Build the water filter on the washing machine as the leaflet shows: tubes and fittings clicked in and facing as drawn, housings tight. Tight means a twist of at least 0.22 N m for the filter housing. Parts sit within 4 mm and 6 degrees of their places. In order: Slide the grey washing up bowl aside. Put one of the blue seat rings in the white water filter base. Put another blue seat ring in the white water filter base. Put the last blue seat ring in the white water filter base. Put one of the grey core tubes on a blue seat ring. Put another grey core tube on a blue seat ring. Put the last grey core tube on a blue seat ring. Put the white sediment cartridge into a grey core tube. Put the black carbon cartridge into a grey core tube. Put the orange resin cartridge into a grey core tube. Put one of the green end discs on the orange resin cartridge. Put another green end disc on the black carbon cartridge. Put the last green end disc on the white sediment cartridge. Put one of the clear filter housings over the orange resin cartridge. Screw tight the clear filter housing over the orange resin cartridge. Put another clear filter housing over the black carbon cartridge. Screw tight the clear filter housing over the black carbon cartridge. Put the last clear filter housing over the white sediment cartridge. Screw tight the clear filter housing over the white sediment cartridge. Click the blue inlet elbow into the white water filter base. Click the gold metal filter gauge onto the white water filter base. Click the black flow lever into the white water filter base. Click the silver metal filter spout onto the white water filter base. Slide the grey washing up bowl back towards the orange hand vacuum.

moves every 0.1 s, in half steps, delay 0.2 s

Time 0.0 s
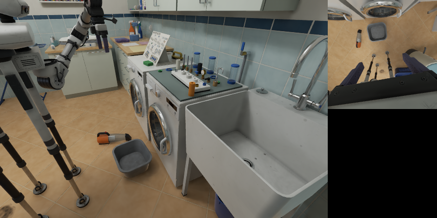C532 R416548482501600499557499418110e359533539

hold
R500502500
R500508500e500508500
R500516500e500518500
R500524500e500526500
R500532500e500532500
R500540500e500538500
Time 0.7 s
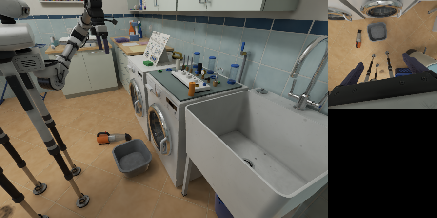C532 R416550482501600499557499418110e359537539

R500546500e499544502
R500552500e501548504
R500548500e499544502
R500544500e500542500
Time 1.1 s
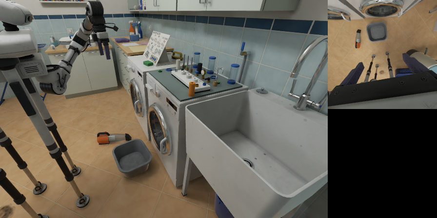C532 R416560482501600499557499418110e359546539

R500540500e500540500
R500538500e500538500
R500538500e500538500
R500538500e500538500
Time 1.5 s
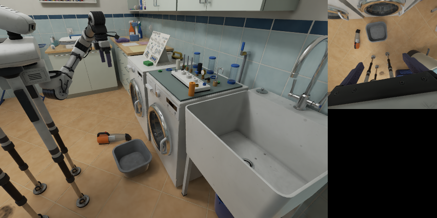C532 R416569482501600499557499418110e359555539

R500538500e500538500
R500536500e500538500
R500536500e501538498
R500540500e500540500
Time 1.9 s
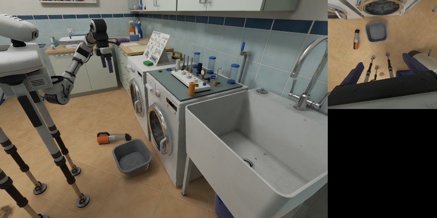C532 R416578482501600499557499418110e359563539

R500542500e500540500
R500540500e500540500
R500538500e501540498
R500540500e500542500
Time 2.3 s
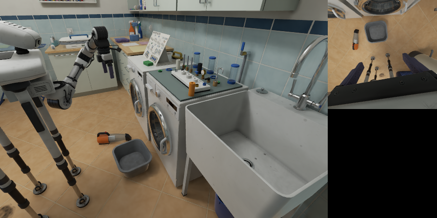C532 R416587482501600499557499418110e359572539

R500540500e500540500
R500542500e500540500
R500540500e500540500
R500540500e500540500
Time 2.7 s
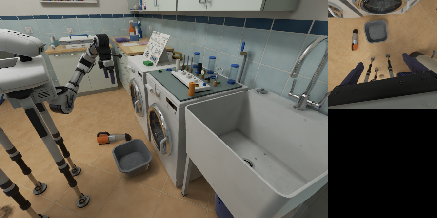C532 R416595482501600499557499418110e359581539

R500540500e500540500
R500540500e500540500
R500538500e500540500
R500538500e500540500
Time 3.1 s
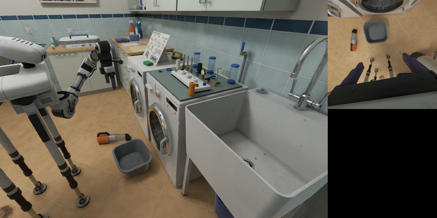C532 R416604482501600499557499418110e359590539

R500538500e500540500
R500540500e500540500
R500540500e500540500
R500540500e500540500
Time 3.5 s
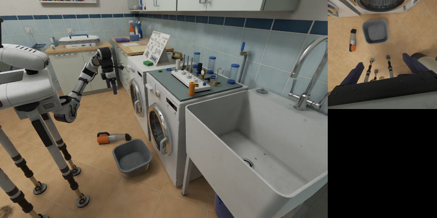C532 R416613482501600499557499418110e359599539

R500534500e501538498
R500526500e499534496
R500518500e499522496
R500512500e500512500
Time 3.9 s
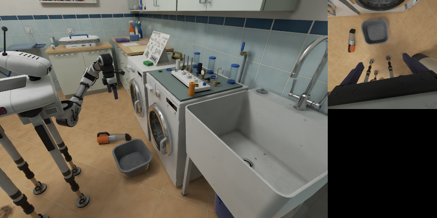C532 R416621482501600499557499418110e359607539

hold
R500502500
hold
hold
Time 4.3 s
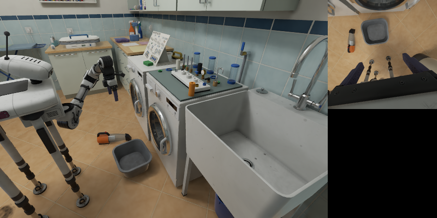C532 R416623482501600499557499418110e359608539

R497516510500500500460
R496534520502500501460
R494552532502502501460
R491564539503502499460
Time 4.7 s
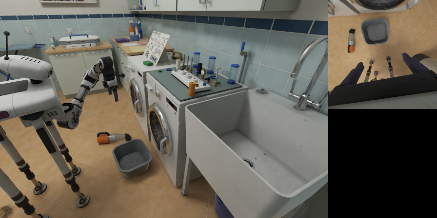C532 R415626484500600500557500418108e358610541

R489578547501502498471
R488586551501502498500
R487590553501502498500e443546534
R487592553503502499500e431530526
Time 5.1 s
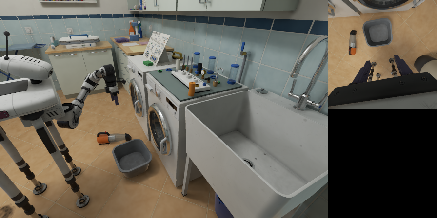C532 R413642494502600501556500417064e352623550

R487590553503502499500e436536523
R488592551501502498500e434530516
R488592549501502496500e439532514
R488590549e450550518
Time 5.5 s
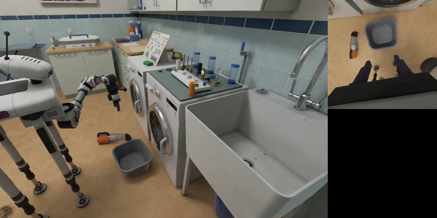C532 R410663506503600502554500416064e338630555

R489592547501502498500e459560516
R489592547501502498500e458562514
R489592547e459560510
R490594545503502499500e462558507
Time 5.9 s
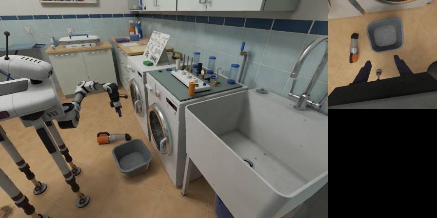C532 R408683516505600502553500415064e327642558

R490594543503502497500e461554502
R491594541e462554500
R491594541501502498500e463554498
R491596539501502498500e465552497
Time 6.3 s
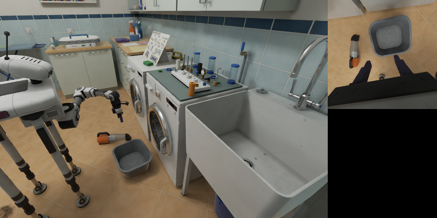C532 R406704526506600504552500415064e319655559

R492596537
R493598535503500499500e475572492
R491598533503502499500e478572489
R493598529501502498500e478552489
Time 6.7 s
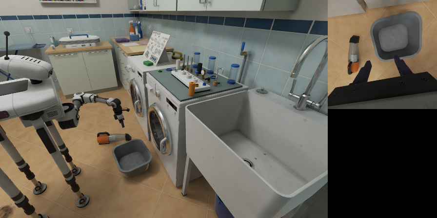C532 R404726534507600504551500414064e313668558

R495598528
R496600526501500498500
R496594520
R496584513
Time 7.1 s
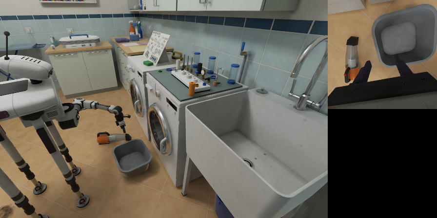C532 R403748541508600504550500414064e310680555

R497572510e501530492
R498560506e502522494
R499544502503500499500
R500532500
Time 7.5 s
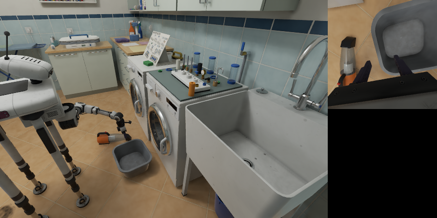C532 R402764543508600504550500414064e309687553

R500516500
hold
R500500500
hold
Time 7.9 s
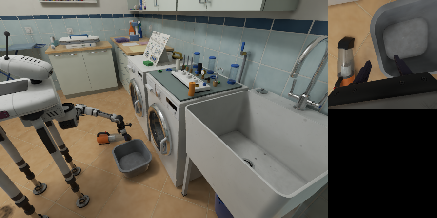C532 R402769543508599505550500414064e310689552

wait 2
R500514506
R500530513498502499500
R499544516
R498552518
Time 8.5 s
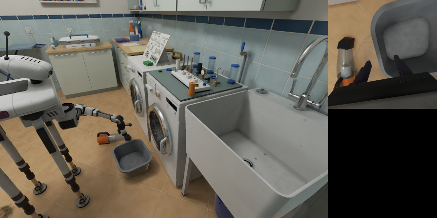C532 R402772544509600505550500413064e310691552

R498554514
R499548510e506516496
R498536506
R499524502
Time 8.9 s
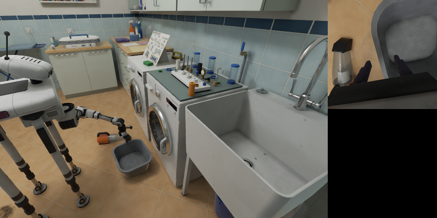C532 R402783548509600504549499413064e311695550

R500514500
hold
hold
hold
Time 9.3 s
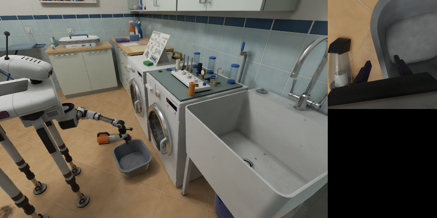C532 R401786548509600504549500413064e311697550

R500502500
R500506500
R500510500
R500512500
R500512500
R500510500
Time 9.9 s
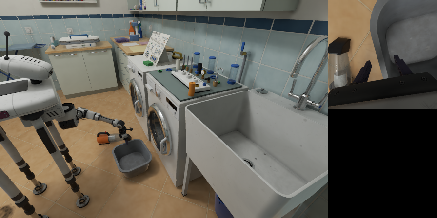C532 R401788548509600504549500413064e312698550

R500510500
R500512500
R500512500
R500512500
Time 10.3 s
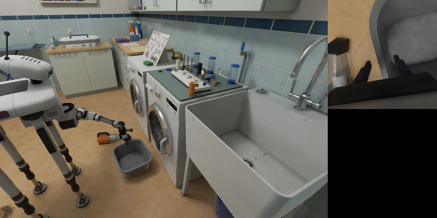C532 R401790548509600505549500413064e312699549

R500512500
R500512500
R500510500
R500510500
